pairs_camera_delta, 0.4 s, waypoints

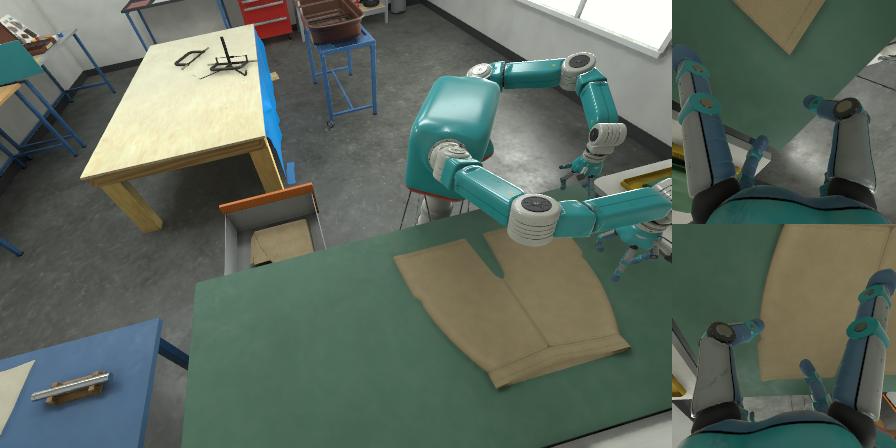R 759 81 827, 12 64 76, -81 -38 45, 59, tips 0 -37 123, 95 0 110, 0 36 123, -94 0 110. L 855 -136 1104, 12 64 76, -99 12 6, 59, tips 0 36 123, 95 0 110, 0 -36 123, -94 0 111. Base. Camera 1190, -12 -64 -76

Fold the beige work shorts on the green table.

R: position x=+4 y=+94 z=+8 rotation rx=-3.2 ry=-16.3 rz=-19.0 grip=+1 thumb thumb_x=+0 thumb_y=+0 thumb_z=+0 index index_x=+3 index_y=+0 index_z=-3 middle middle_x=+0 middle_y=+0 middle_z=+0 ring ring_x=-2 ring_y=+0 ring_z=-2 | L: position x=-30 y=+49 z=-4 rotation rx=-0.8 ry=-3.3 rz=-4.0 grip=+1 thumb thumb_x=+0 thumb_y=+0 thumb_z=+0 index index_x=+2 index_y=+0 index_z=-2 middle middle_x=+0 middle_y=-1 middle_z=+0 ring ring_x=-3 ring_y=+0 ring_z=-3 | base forward=+0 left=+0 turn_left=+0.0
